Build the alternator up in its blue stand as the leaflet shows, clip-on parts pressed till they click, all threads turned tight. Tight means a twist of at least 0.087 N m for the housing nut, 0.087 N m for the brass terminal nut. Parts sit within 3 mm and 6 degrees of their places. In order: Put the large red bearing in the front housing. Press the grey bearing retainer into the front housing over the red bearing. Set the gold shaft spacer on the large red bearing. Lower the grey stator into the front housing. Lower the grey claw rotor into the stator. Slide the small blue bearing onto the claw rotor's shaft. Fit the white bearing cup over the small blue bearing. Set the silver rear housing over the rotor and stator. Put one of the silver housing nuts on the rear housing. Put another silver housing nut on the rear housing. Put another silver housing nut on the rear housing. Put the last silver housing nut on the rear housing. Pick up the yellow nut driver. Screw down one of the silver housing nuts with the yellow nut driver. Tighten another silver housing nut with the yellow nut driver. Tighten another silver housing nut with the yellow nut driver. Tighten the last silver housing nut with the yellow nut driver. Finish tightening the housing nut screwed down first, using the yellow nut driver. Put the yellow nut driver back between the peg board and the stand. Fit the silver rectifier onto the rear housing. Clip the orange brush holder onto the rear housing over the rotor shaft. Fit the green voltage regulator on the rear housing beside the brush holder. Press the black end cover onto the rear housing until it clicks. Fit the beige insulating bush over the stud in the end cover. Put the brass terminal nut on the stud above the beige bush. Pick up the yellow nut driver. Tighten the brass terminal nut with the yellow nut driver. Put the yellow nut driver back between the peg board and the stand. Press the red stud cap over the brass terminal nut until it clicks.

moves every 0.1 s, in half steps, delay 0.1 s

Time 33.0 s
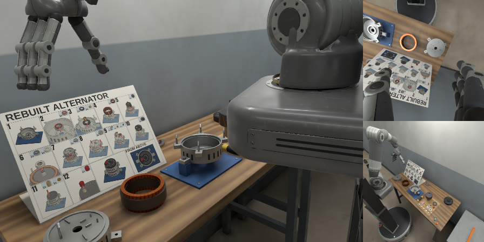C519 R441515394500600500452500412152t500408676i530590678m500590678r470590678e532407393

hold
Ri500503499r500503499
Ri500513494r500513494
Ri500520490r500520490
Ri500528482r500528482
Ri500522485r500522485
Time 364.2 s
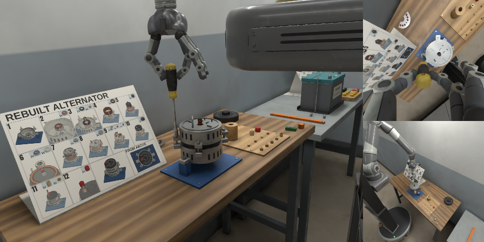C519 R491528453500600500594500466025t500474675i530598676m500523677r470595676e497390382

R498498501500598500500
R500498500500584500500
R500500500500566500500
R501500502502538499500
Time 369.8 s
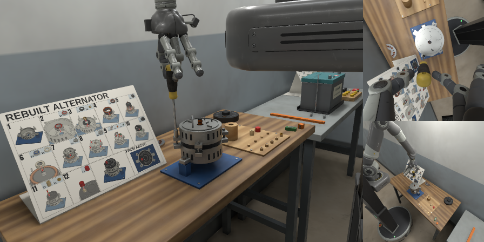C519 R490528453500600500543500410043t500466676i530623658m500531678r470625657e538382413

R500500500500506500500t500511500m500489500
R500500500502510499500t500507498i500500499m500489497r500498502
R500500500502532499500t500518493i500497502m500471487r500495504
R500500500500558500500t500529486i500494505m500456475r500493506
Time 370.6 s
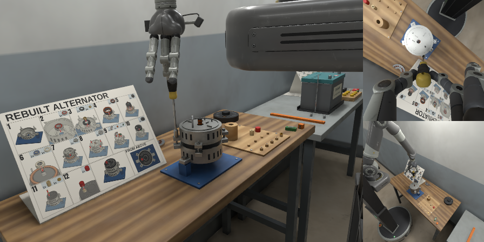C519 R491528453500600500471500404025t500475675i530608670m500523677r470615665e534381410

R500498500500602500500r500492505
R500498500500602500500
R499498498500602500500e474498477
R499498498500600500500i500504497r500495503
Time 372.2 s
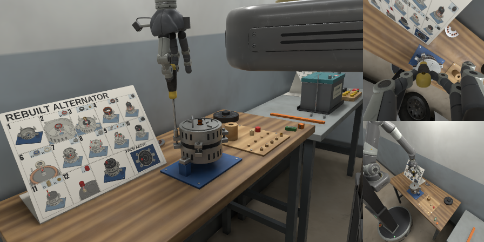C519 R491528453500600500534500594025t500475675i530602674m500523677r470595676e514382395

R499500498500602500500
R500500500500602500500
R500498500500600500500
R500500500500600500500
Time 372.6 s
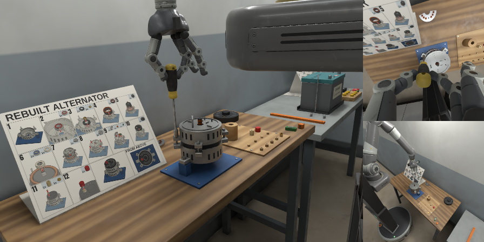C519 R491528453500600500591500541025t500475675i530602674m500523677r470595676e507385389

R500500500500602500500
R500498500500602500500
R500500500500600500500
R500500500500598500500
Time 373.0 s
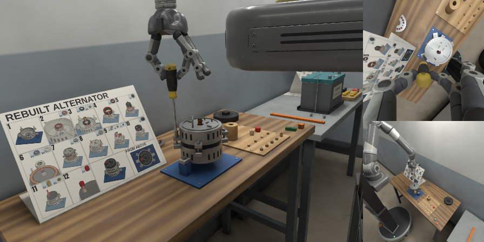C519 R491528453500600500593500463025t500475675i530602674m500523677r470595676e499389383

R500500500500586500500
R500500500502566499500
R500498500502536499500
R500498500500512500500
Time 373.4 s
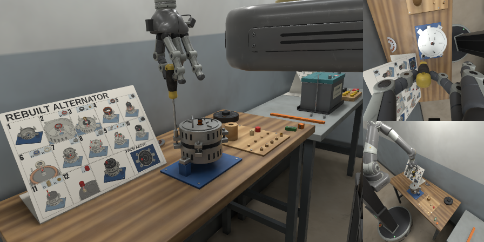C519 R490528453500600500555500416025t500475675i530602674m500523677r470595676e490395377

R501500502
hold
hold
hold
R500500500500524500500
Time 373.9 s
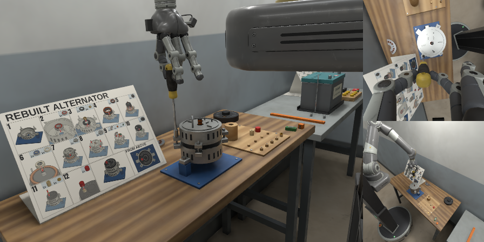C519 R490528453500600500554500416025t500475675i530602674m500523677r470595676e489396377

R500500500500546500500
R500500500500534500500
hold
hold
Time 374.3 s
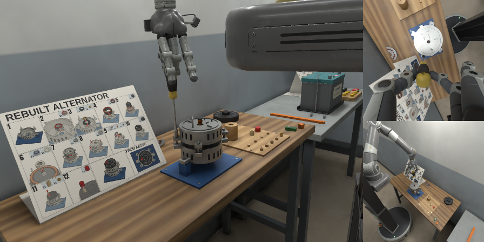C519 R490528453500600500534499406025t500475675i530602674m500523677r470595676e486398375

R500498500
hold
Rt500516494i500503498m500474489
Rt500501500i500501500m500499500
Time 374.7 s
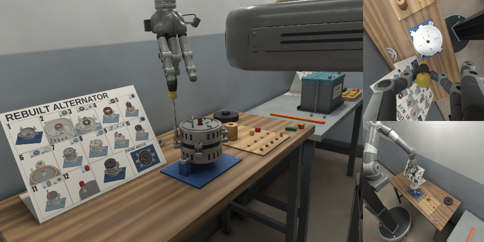C519 R490528453500600499534499406025t500475675i530602674m500523677r470595676e486398375

R500500500501496502500t500498500m500501500
R500500500501494502500t500497500m500502500
R502498499500480500500t500497500m500502500
R502498499500454500500t500494500i500507496m500506500r500508496
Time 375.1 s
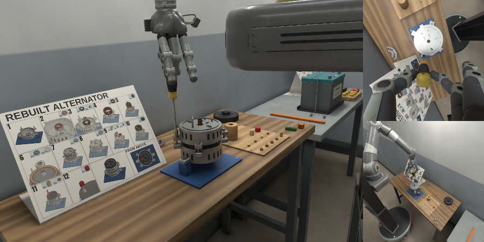C519 R490528453500600500538500408031t500472675i530602674m500526678r470595676e488397376

R500500500500428500500t500494500i500513491r500515492
R501500502500408500500t500496500i500511492r500522487
R500500500500398500500i500510493r500519488
R500500500500394500500i500512491r500514490
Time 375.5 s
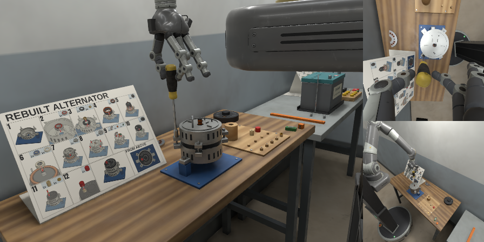C519 R491528453500600500578500438041t500467675i530611668m500531678r470609669e493392380

R500500500500394500500t500499500i500510492r500508493
R500498500500396500500i500506494r500505496
R500498500500396500500i500504496
R500500500500396500500i500503497
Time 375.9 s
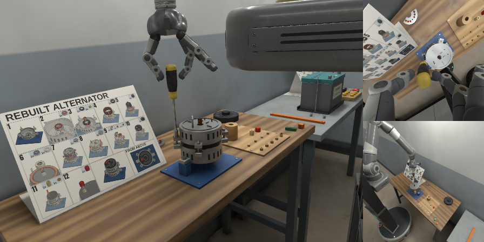C519 R491528453500600500599499516042t500466675i530622660m500532678r470623658e503386386

R500500500498396501500i500505496
R500500500498396501500
R500500500500396500500
R501498497500396500500i500501499
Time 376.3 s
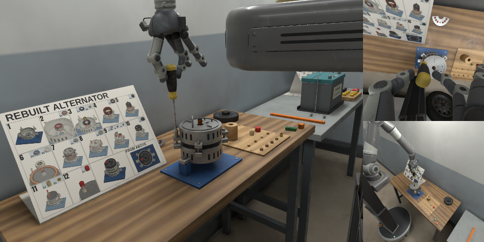C519 R490528453500600500556500583043t500466675i530624658m500532678r470625657e511383392

R502498499498396501500
R500500500498396501500
R500500500500396500500
R500500500500394500500
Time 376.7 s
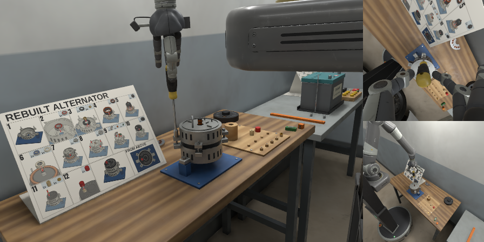C519 R490528453500600500477500597043t500466675i530625657m500532678r470625657e517381397

R500500500498396501500
R501500502498396501500
R501500502500396500500
R500500500500396500500
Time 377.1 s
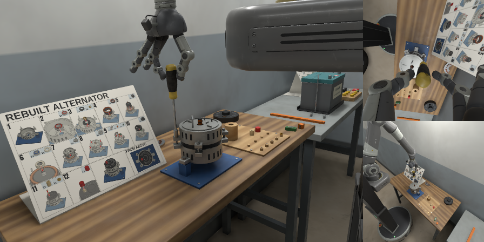C519 R490528453500600500413500549043t500466675i530625657m500532678r470625657e523381402

R501500497500394500500
R502500499500394500500
R500500500498396501500
R500500500498396501500
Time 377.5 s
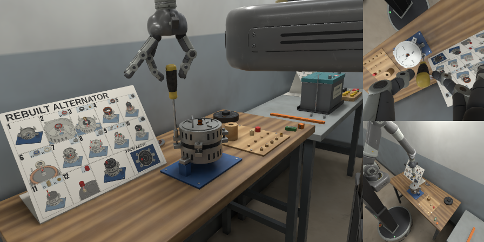C519 R491528453500600500405500468043t500466675i530625657m500532678r470625657e528380405

R500500500500396500500
R500500500500396500500
R500500500500396500500
R500500500500396500500
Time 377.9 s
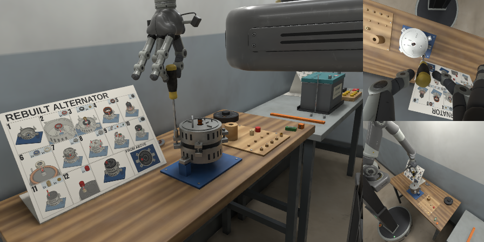C519 R491528453500600500459500409043t500466675i530625657m500532678r470625657e533381409

R500500500500404500500
R500500500500420500500
R500500500500446500500
R500500500500476500500
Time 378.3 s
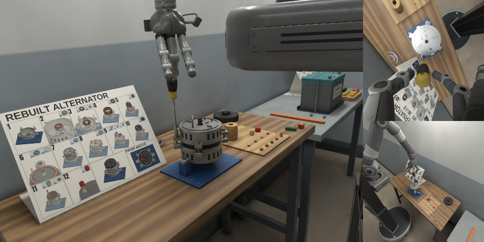C519 R491528453500600500535500406043t500466675i530625657m500532678r470625657e538381413

hold
hold
R501500502t500503500m500496500
R501500502500504500500t500511500m500488500
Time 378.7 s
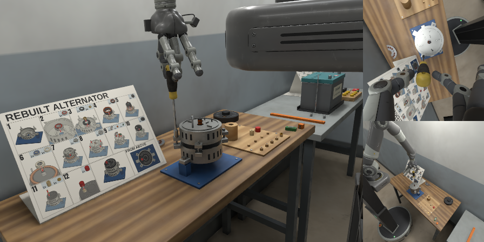C519 R490528453500600500541500409042t500466675i530625657m500531678r470625657e538382413

R500500500500506500500
R500500500500510500500t500502500m500496499
R500500500500532500500t500512496i500496503m500480492r500497502
R500500500500558500500t500523490i500493506m500463481r500494505
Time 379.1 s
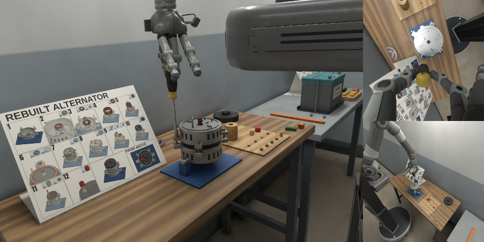C519 R491528453500600500528500404028t500472676i530624658m500524678r470624658e537381413

R498498501500580500500t500532485i500493506m500453473r500492506e477496482
R498498501500596500500i500492506m500455474r500492506
R500498500500602500500t500532485i500492506m500454474r500492506
R502498499500602500500t500531486i500492506r500492505
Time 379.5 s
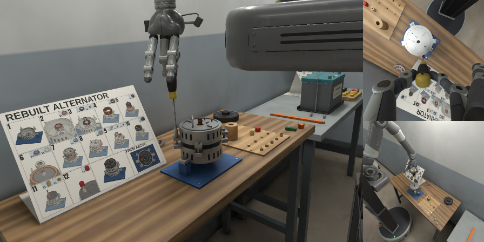C519 R490528453500600500468500405025t500474675i530616664m500522677r470615664e533381410

R500498500500600500500i500492505r500492505
R500498500502600499500i500492505r500492505
R500498500502602499500i500492505r500492505
R499498498500602500500i500492505r500492505
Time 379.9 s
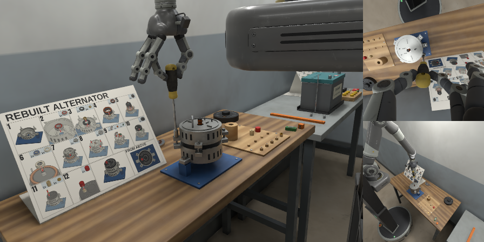C519 R490528453500600500406500466025t500474675i530605671m500522677r470605671e528381405

R502498499500602500500i500493504r500491504
R502498499500602500500
R499498498500600500500i500498500r500494502
R500500500499600498500
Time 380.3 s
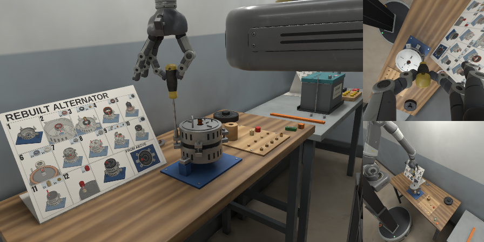C519 R490528453500600500406500534025t500474675i530599675m500522677r470596675e525380403

R500500500499600498500i500498501
R500498500500602500500i500496502
R500498500500602500500
R499500498500600500500
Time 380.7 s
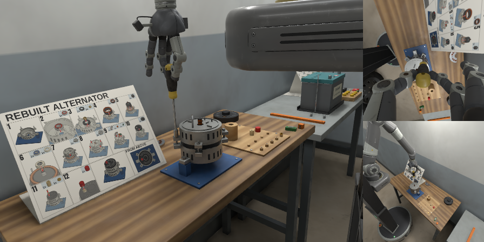C519 R490528453500600500459500591025t500474675i530596676m500522677r470594676e520381399

R499500498500600500500
R502498499500602500500
R500498500500602500500e465508476
R500500500500602500500
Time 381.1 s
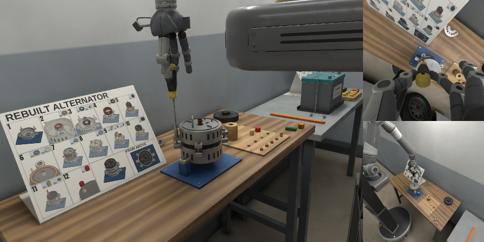C519 R491528453500600500546500589025t500474675i530594677m500522677r470594676e512383393

R497500499499600498500
R499500498500600500500
R500500500500602500500
R500498500500602500500
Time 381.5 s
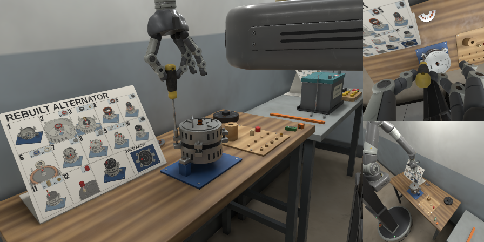C519 R490528453500600500592500539025t500474675i530594677m500522677r470594676e506385389

R500500500500600500500
R500500500500600500500
R500500500500602500500
R500500500500600500500
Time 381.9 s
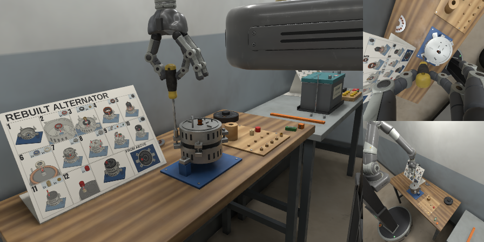C519 R491528453500600500592500461025t500474675i530594677m500522677r470594676e497389383

R500498500500584500500
R500498500500566500500
R500500500502538499500
hold
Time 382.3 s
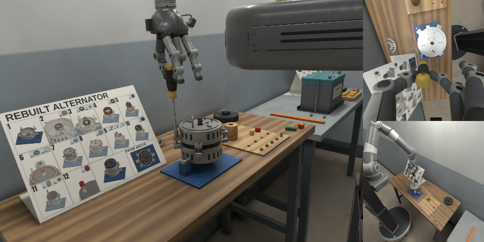C519 R490528453500600500554500416025t500474675i530594677m500522677r470594676e489396377

hold
hold
hold
R500500500501500502500
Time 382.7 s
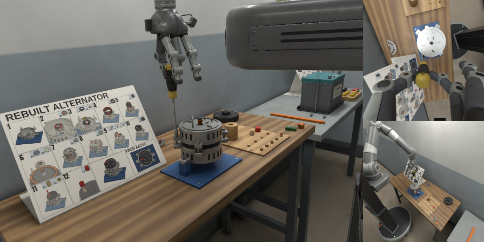C519 R490528453501600500553500415025t500474675i530594677m500522677r470594676e488396376

R500498500501512502500
R501498502500534500500
R500500500500538500500
R497500499500520500500
